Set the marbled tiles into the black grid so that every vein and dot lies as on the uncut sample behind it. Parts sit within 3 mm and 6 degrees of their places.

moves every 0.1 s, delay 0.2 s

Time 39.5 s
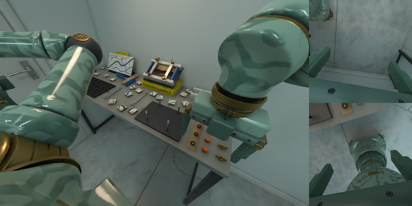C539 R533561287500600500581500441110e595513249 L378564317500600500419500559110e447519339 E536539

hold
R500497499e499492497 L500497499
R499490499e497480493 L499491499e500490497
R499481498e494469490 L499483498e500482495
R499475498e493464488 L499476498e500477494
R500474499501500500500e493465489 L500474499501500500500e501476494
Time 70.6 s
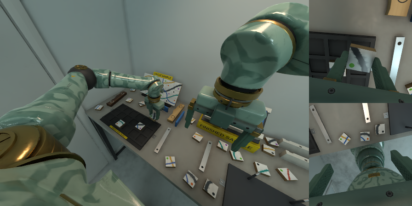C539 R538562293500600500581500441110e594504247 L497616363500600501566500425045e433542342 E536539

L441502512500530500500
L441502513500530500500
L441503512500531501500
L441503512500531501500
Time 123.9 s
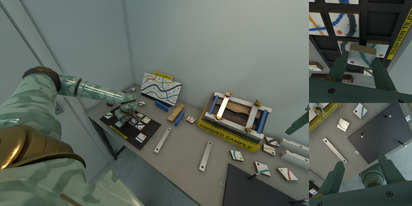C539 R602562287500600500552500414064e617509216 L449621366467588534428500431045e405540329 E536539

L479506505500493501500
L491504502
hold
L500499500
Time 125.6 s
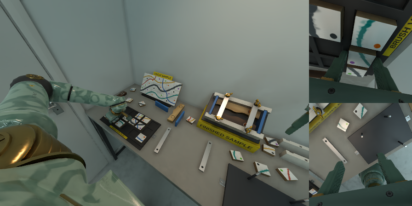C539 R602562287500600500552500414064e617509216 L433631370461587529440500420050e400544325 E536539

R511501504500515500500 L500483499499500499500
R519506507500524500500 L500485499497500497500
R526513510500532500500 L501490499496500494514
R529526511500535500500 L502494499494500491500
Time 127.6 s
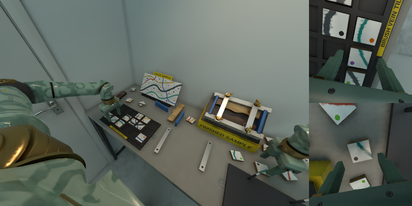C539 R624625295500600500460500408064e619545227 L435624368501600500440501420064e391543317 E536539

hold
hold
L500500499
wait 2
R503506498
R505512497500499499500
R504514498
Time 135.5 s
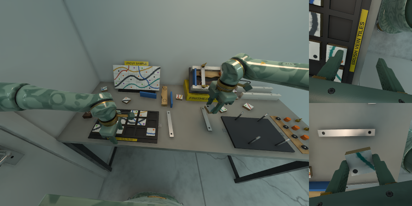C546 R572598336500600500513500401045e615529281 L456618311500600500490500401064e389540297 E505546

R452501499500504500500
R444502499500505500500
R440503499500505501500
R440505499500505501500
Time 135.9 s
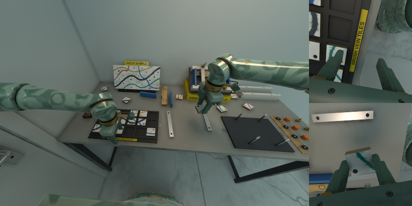C546 R555598337501600500508500400045e604529290 L456618311500600500490500401064e389540297 E505546

R439508499500505501500
R440511499500505500500
R441515499501505500500
R443521500501504501500
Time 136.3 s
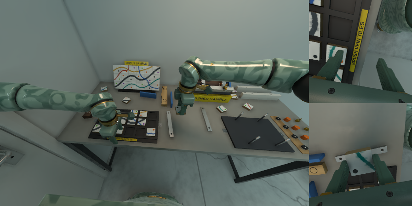C546 R531601337500600500501500400045e590532298 L456618311500600500490500401064e389540297 E505546

R448528500500504501500
R460533500500504501500
R472535500
R485529500501501500500
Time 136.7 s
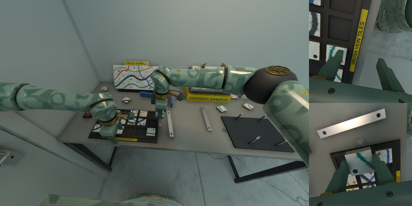C546 R504612337500600499493499400045e564542304 L456618311500600500490500401064e389540297 E505546

R495521500
R500511500
hold
hold
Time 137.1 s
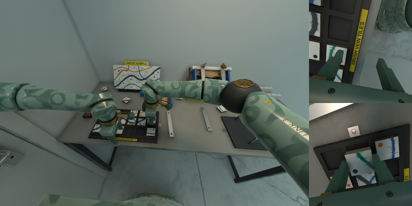C546 R498624337500600500491500400045e559548304 L456618311500600500490500401064e389540297 E505546

hold
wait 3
R501499500
hold
hold
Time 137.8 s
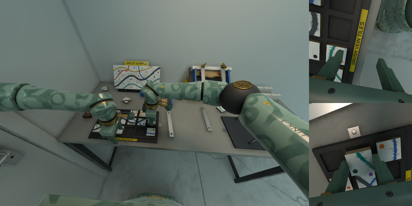C546 R498624337500600500491500400045e559548304 L456618311500600500490500401064e389540297 E505546

R500500500
hold
R500503499
R500509500
R500512500
R500512500
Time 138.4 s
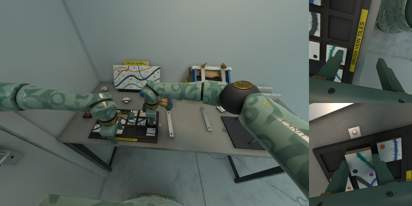C546 R498625337500600500491500400045e558549304 L456618311500600500490500401064e389540297 E505546

R500510500
R500506499
R500502499500500500510
R500502500500500500505
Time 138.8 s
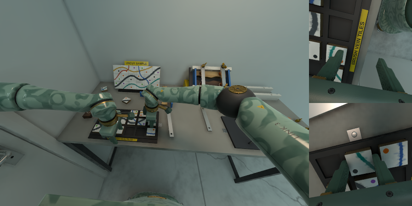C546 R498630337500600500491500400045e558552303 L456618311500600500490500401064e389540297 E505546

hold
hold
R500494498
R500485499
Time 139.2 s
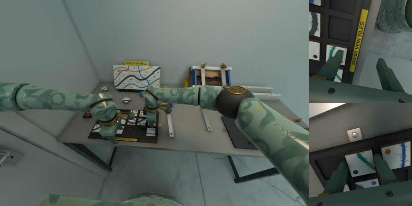C546 R498631337500600500491500400050e557552303 L456618311500600500490500401064e389540296 E505546

R504477500
R510472499
R523470498500499501514 L501498504500497500500
R540473498 L502494513500492499500
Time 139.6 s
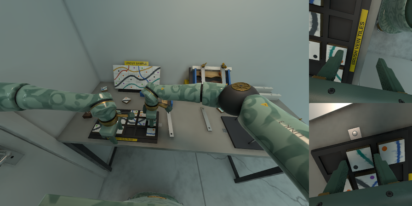C546 R499623337500600500491500400050e561546304 L456618311500600500490500401064e389540297 E505546

R552479498500500500500 L502493527500485498500
R558486497e552490489 L500495542500476497500
R556492497 L497498552501469496500
R550496498 L492499557502465495500
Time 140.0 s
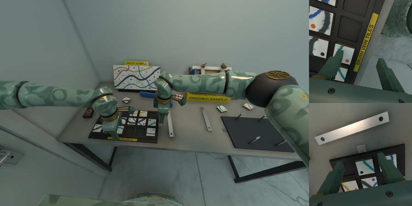C546 R514613336499600501492501400064e576540303 L456616318501600500502500400064e390540297 E505546

R540498498 L486500558503463495500
R528499498 L480501558504462496500
R516500499 L474501555504461497500
L468502552505461497500
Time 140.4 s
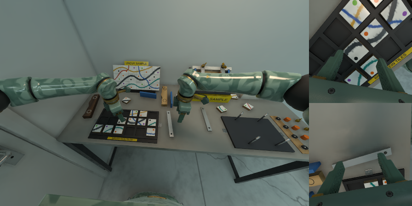C546 R537611335499600501492501400064e596537295 L452615346508600505558500418064e393544299 E505546

R501500499 L462504549506462498500
L457506546506462498500
L456508540505465499500
R500499500 L457510532505470500500
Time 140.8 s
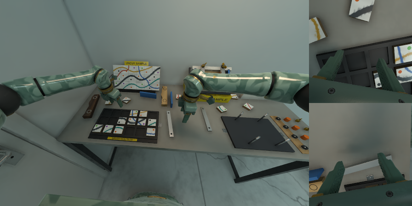C546 R540611335499600500492500400064e598537295 L437617368506599516593500464064e395548301 E505546

L466512523504477501500
L479513513503486501500
L489510506502493501500
hold
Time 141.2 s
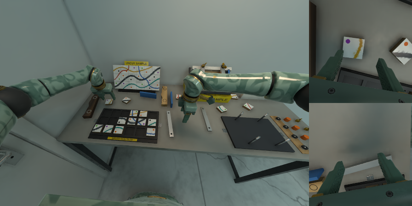C546 R540611335500600500492500400064e598537295 L421621381500597522600500504064e399552302 E505546

hold
hold
L499506499
L499512499500501500500
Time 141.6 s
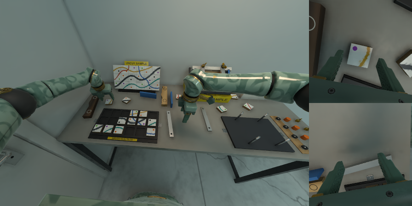C546 R540611335500600500492500400064e598537295 L419623382498597524600500508064e399552302 E505546

L500514499
L500511499
L500507499
L500503500500500500472
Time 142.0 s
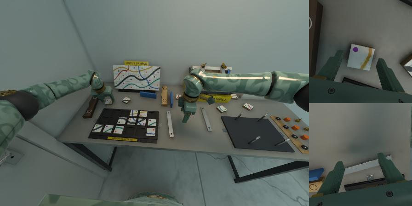C546 R540611335500600500492500400064e598537295 L419628382498597524600500507064e400555302 E505546

hold
hold
hold
L500498499500500500490
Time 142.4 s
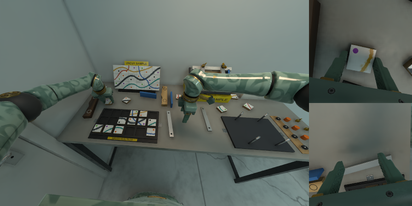C546 R540611335500600500492500400064e598537295 L419630382498597523600500507045e401556303 E505546

L500491499500500500490
L501483499500501500500
L507482495500509500500
L513484490500519500500
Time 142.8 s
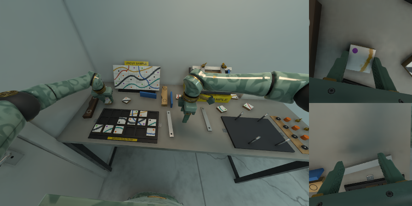C546 R540611335500600500492500400064e598537295 L419626382498597523600500506045e400554302 E505546

L520488485500529500500
L526492481500537499500
L529495479500540499500
L528497479500541499500
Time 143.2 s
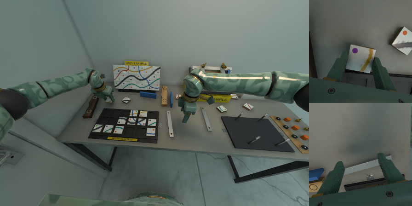C546 R540611335500600500492500400064e598537295 L427621376508597522594500465045e394551300 E505546

L527498478500541499500
L527499478500540499500
L528500477500540499500
L527500478500540500500
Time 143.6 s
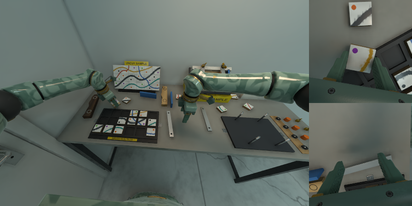C546 R540611335500600500492500400064e598537295 L440620366520597514556500417045e393550299 E505546

L523501480500536500500
L520502483500531499500
L514504487500522500500
L509505492500514500500
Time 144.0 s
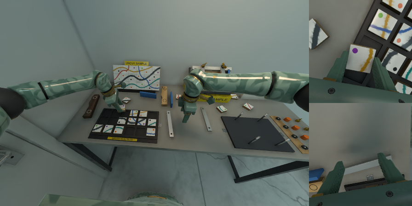C546 R540611335500600500492500400064e597537295 L450621358524597501504500400045e396549301 E505546

L504503496
hold
L500500500500500500500
hold
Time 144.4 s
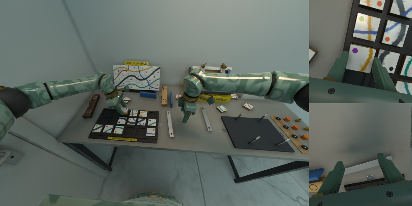C546 R540611335500600500492500400064e597537295 L452623355524597498491500400045e397550301 E505546

hold
L499504499
L498509499
L499512500
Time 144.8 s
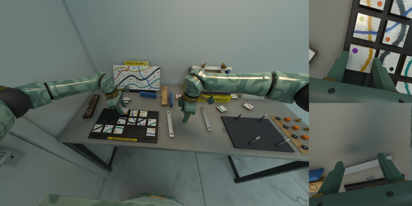C546 R540611335500600500492500400064e597537295 L453623356524597498491500400045e397550301 E505546

L500511500
L500508499
L500504499500500500510
L500501500500501500505
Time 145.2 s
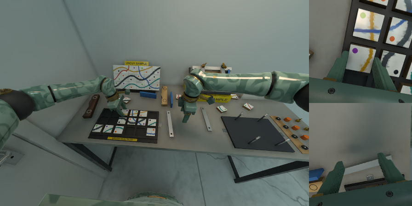C546 R540611335500600500492500400064e597537295 L452629356524597498491500400045e398553301 E505546

R501500499500501500500 L500499500
R507500496500508499500 L500490499500500500500
R515499492500516499500 L500481499
R524498487499526499500 L498473500500500501500
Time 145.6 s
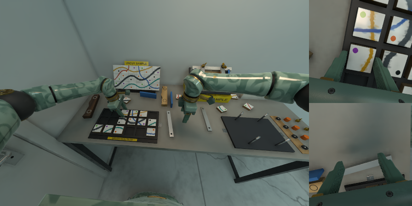C546 R541611334500600500490500401064e598537294 L452628356524597498490500400050e398553302 E505546

R531499484499535498500 L493468500500500503514
R535500484499541497500 L482469501501500508500
R536500484498544498500 L473474501501500511500
R536500487497545498500 L471483502501500512500
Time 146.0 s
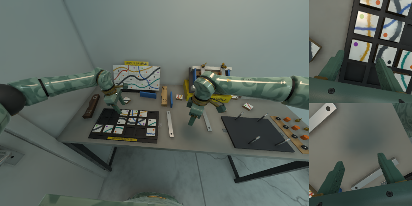C546 R554611328502600499440500420064e609538287 L448615356518598499490500400064e395545301 E505546

R535501490497546498500 L474491502500500511500
R533501493497546499500 L481497501500500508500
R532501495497546499500 L488499500500500506500
R531500498497546499500 L494499500
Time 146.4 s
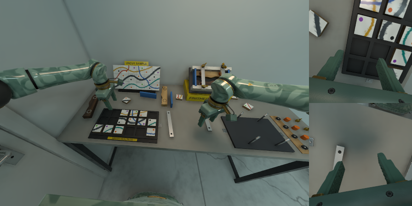C546 R568611323502600494405500469064e617540280 L438610357504600499491500400064e394539300 E505546

R530500501497545500500
R528501504497546501500
R527502508497546501500
R526502511498545502500
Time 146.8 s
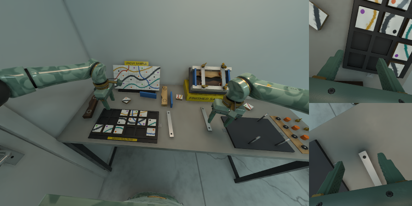C546 R581611323496599490408500538064e624543271 L436610357500600500491500400064e394538300 E505546

R524502514498545502500
R524502517498546502500
R523502521499546502500
R522503524499546502500
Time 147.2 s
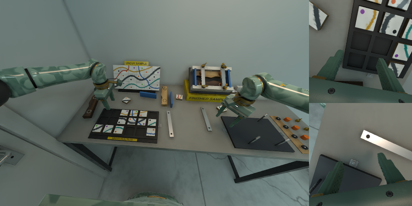C546 R593613328487599493455500589064e627546266 L436610357500600500491500400064e394538301 E505546

R521504527500545503500
R520505530501545503500
R520505533501546502500
R519507536501546502500
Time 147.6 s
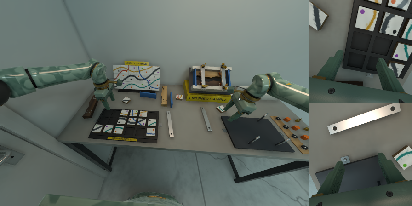C546 R604615341481598506532501595064e625550267 L436610357500600500491500400064e394538300 E505546

R518510537501544502500
R515512536502540501500
R512513532502534500500
R508513522502523500500
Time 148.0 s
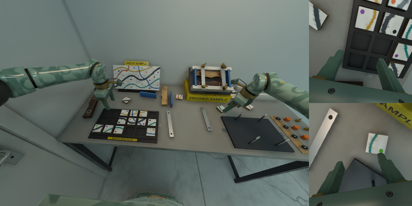C546 R612619356487597518584501554064e619555275 L436610357500600500491500400064e394538300 E505546

R504513513501513499500
R501508506
hold
R500499500501500500500
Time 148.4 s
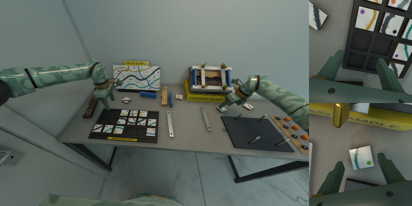C546 R615624363492597522595500533064e613558280 L436610357500600500491500400064e394538300 E505546

hold
R500501499
R500507499500499500500
R500512499
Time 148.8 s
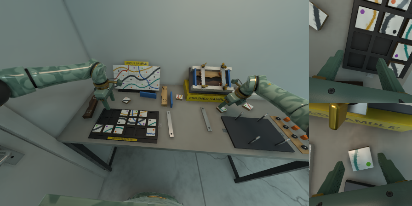C546 R615625363492597523595500532064e613558280 L436610357500600500491500400064e394538300 E505546

R500513500
R500511499
R500507499
R500503500501500500472
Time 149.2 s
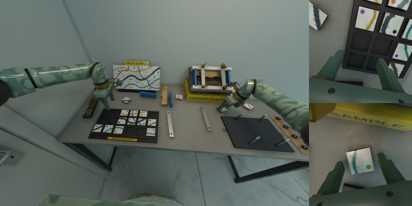C546 R615630363492597522594500533064e612560281 L436610357500600500491500400064e394538300 E505546

hold
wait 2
R500498499500500500490
R500491499
R498483498500499500500
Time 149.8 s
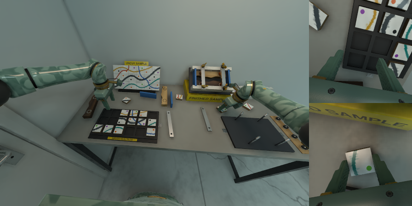C546 R615631363492597523594500533045e611561280 L436610357500600500491500400064e394538300 E505546

R489481492500497500500
R476484485500494500500e517490486
R463488477499491500500
R452491471499489500500
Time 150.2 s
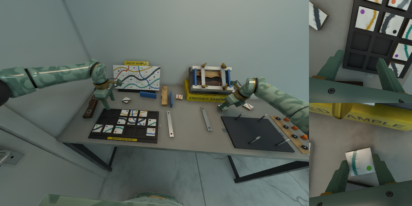C546 R611625361491597523593500536045e617557276 L436610357500600499491499400064e394538300 E505546

R447493470500487500500
R445495470500487500500
R444497472499487501500
R444497474499486501500
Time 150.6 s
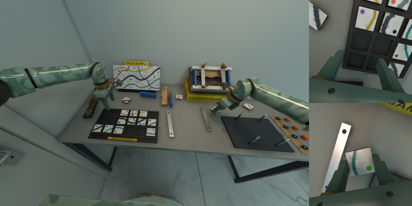C546 R590621350488597522586499552045e622556271 L436610357500600499491499400064e394538301 E505546

R443498475499486500500
R442499477500487500500
R442498479500487501500
R442499480499487500500e480503521
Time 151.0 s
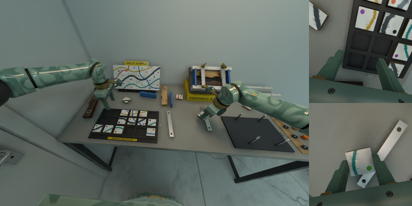C546 R565620339484597518574499568045e618558274 L436610357500600499491499400064e394538301 E505546

R442499482500487500500e475502524 Le500496500
R441498485500487500500
R441499486500487501500
R441500487500487501500
